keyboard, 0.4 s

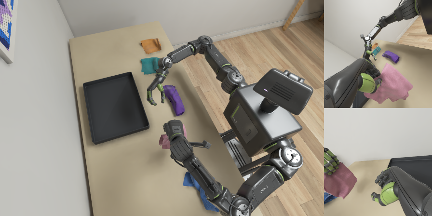R -14 891 583, 29 57 -77, -92 -6 -39, 28, tips 15 26 124, 21 69 125, 4 69 125, -13 69 122, -27 71 109. L 62 827 373, -10 98 19, 5 20 -98, 0, tips 16 -45 121, 20 -60 125, 4 -58 124, -13 -53 122, -28 -56 109. Base. Camera 1835, 0 85 52, 100 0 0

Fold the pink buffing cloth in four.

R> d1 r4 s2 q3 x1 L> d10 r14 s1 e12 j4
